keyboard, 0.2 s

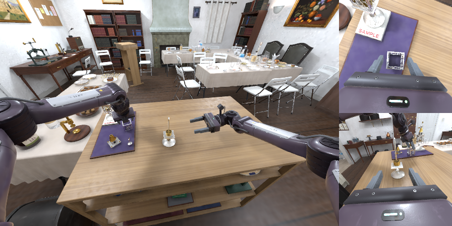R 136 434 453, -98 18 -12, -12 1 99, 74. L -277 475 543, -21 87 44, 90 0 43, 68. Base. Camera 556, 0 61 80, 100 0 0

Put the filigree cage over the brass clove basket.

L> f17
